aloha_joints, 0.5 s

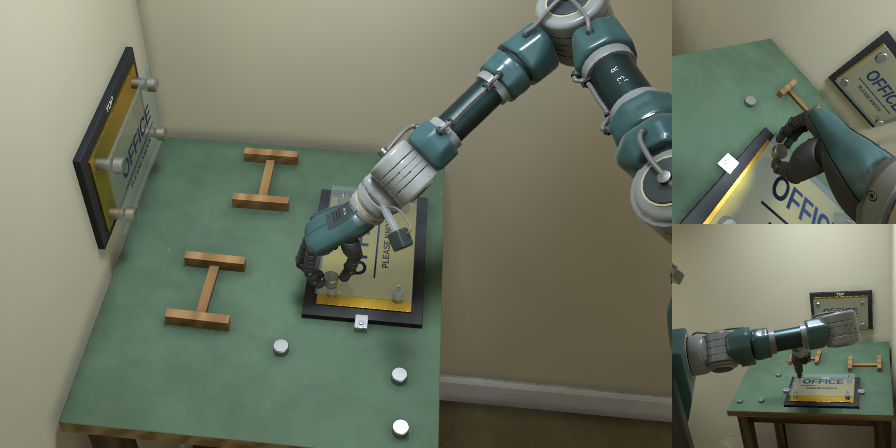R joints 45 96 -75 116 47 -33 52, 422 -411 911, -1 0 -100, 99 -10 -1, 23, tips 15 26 124, 24 65 125, 5 64 125, -10 43 56, -22 42 51. Torso joints 748. Base. Camera 597 399 1919, -15 -67 -73, -98 21 1
[0.790, 1.675, -1.310, 2.030, 0.826, -0.575, 0.915, 0.24, 0.015, 0.026, 0.124, 0.024, 0.065, 0.125, 0.005, 0.064, 0.125, -0.010, 0.043, 0.056, -0.022, 0.042, 0.051, 0.748, 0.000, 0.000, 0.000]

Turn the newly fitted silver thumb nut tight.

[0.723, 1.671, -1.231, 1.860, 1.754, -0.442, -0.389, 0.24, 0.015, 0.027, 0.124, 0.024, 0.065, 0.125, 0.005, 0.065, 0.125, -0.011, 0.042, 0.057, -0.022, 0.041, 0.051, 0.748, 0.000, 0.000, 0.000]
